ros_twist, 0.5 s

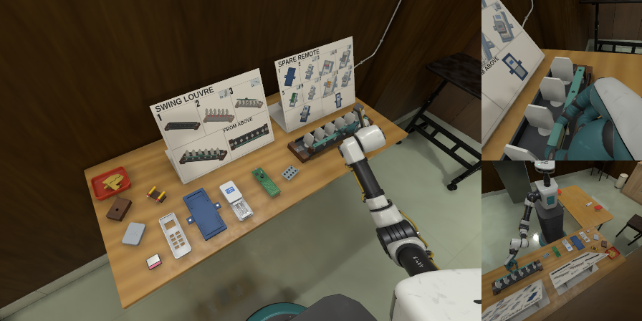R 624 -543 80, 68 5 -73, 7 -100 -1, 15, tips 15 25 124, 15 66 126, 6 45 63, -10 42 56, -22 41 51. Base. Camera 208 159 768, 53 -29 -79, -46 -89 1

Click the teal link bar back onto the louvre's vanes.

twist: {linear: {x: -0.001, y: -0.001, z: -0.012}, angular: {x: 0.00, y: 0.00, z: 0.00}}
gripper: {position: 0.000}
thumb: {thumb_x: 0.000, thumb_y: 0.000, thumb_z: 0.000}
index: {index_x: 0.000, index_y: 0.000, index_z: 0.000}
middle: {middle_x: 0.000, middle_y: 0.000, middle_z: 0.000}
ring: {ring_x: 0.000, ring_y: 0.000, ring_z: 0.000}
little: {little_x: 0.000, little_y: 0.000, little_z: 0.000}
cmd_vel: {linear: {x: 0.000, y: 0.000}, angular: {z: 0.000}}
